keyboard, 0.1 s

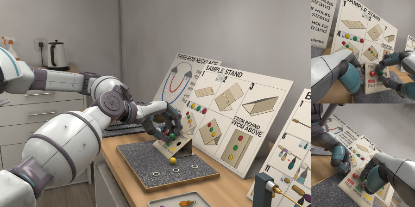R 46 348 927, 54 81 22, 66 -57 50, 11, tips 22 39 153, 29 68 155, 6 73 155. L 37 389 985, 30 57 -76, -93 0 -37, 0, tips 30 -55 100, 26 -61 154, 8 -55 93. Base. Camera 419, 0 26 97, 100 0 0

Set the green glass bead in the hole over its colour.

R> x2 thumb 1 -1 0 index 0 2 0 middle 0 1 0 L> index 1 -1 1
